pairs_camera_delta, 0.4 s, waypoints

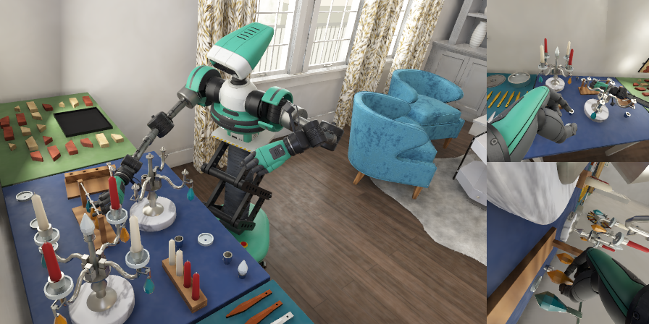R -511 170 1169, -78 53 -33, 60 47 -65, 7, tips 15 30 124, 16 60 126, 6 44 73, -10 41 65, -21 39 59. L 14 1 1047, -56 31 77, 70 -32 64, 14, tips 15 -26 124, 16 -68 126, 6 -43 74, -10 -40 66, -21 -39 59. Base. Camera 891, 9 -85 -52

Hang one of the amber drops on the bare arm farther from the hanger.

R: position x=+2 y=-9 z=-4 rotation rx=+0.4 ry=-0.1 rz=+0.0 grip=-7 thumb thumb_x=+2 thumb_y=+17 thumb_z=-5 index index_x=+2 index_y=-15 index_z=-5 middle middle_x=+0 middle_y=+0 middle_z=-4 ring ring_x=+0 ring_y=+0 ring_z=-5 little little_x=+1 little_y=+1 little_z=-4 | L: position x=+0 y=+0 z=+0 grip=+1 thumb thumb_x=+0 thumb_y=+0 thumb_z=+0 index index_x=+0 index_y=+0 index_z=+0 middle middle_x=+0 middle_y=+0 middle_z=-1 ring ring_x=+0 ring_y=+0 ring_z=+0 little little_x=+0 little_y=+0 little_z=+0 | base forward=+0 left=+1 turn_left=+0.0
